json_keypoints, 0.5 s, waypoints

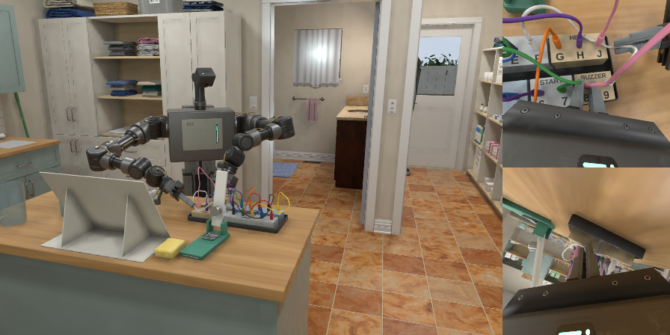R 633 -102 57, 54 69 -47, -79 23 -57, 3. L 615 4 61, 39 -47 -80, -78 -62 -1, 10. Base. Camera 2258 -195 631, -95 20 -25, 21 98 0
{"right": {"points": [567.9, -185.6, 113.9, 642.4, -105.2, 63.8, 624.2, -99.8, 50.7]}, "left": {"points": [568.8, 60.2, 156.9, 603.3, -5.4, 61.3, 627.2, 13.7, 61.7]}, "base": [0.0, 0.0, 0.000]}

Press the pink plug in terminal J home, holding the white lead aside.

{"right": {"points": [573.1, -191.2, 117.4, 647.7, -110.4, 68.0, 629.0, -104.9, 54.5]}, "left": {"points": [568.9, 60.1, 155.0, 607.5, -2.0, 59.3, 623.1, 10.5, 59.6]}, "base": [-0.1, 0.0, 0.000]}
